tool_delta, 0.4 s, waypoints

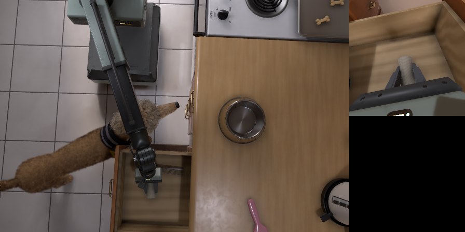R -100 1176 -222, 3 77 -64, -100 0 -4, 34. Camera 1925, 1 100 10, 100 -1 0

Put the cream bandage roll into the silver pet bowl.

R523500472500500500498
